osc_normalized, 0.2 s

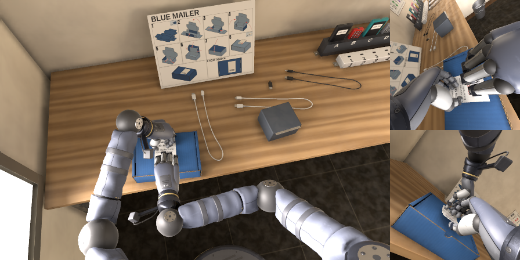R 537 84 901, 55 -19 -82, 80 -15 57, 22, tips 16 39 125, 22 77 127, 4 74 125, -12 75 122, -28 77 109. L 615 67 892, 0 18 -98, -7 98 18, 25, tips 15 -27 125, 21 -67 125, 4 -67 125, -13 -68 122, -27 -70 110. Base. Camera 216 93 1777, 42 -16 -89, -37 -93 -1

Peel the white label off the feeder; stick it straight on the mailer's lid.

[-0.017, 0.005, 0.003, 0.000, 0.000, 0.000, 0.55, 0.000, 0.000, 0.000, -0.003, -0.010, -0.008, 0.000, 0.000, 0.000, 0.000, 0.000, 0.000, 0.000, 0.000, 0.000, 0.000, 0.000, 0.000, 0.000, 0.000, 0.000, 0.41, 0.000, 0.000, 0.000, 0.000, -0.002, 0.006, 0.000, 0.000, 0.000, 0.000, 0.000, 0.000, 0.000, 0.000, 0.000, 0.000, 0.000, 0.000]
